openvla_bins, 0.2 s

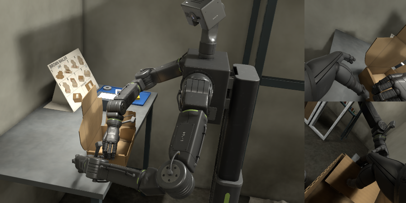R -166 225 1413, -8 94 33, -10 32 -94, 39, tips 14 18 105, 17 69 105, 3 72 105, -11 72 102, -22 71 93. L -247 221 1305, 19 1 98, 98 -6 -19, 81, tips 12 11 103, 20 -89 104, 6 -89 106, -9 -34 56, -18 -33 50. Base. Camera 1699, 7 -92 -39

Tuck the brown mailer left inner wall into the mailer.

127 135 129 136 128 128 7 129 136 124 128 122 127 128 123 127 128 125 128 128 128 129 128 128 128 128 128 128 255 128 128 128 128 128 128 128 128 128 128 128 128 128 128 128 128 128 128
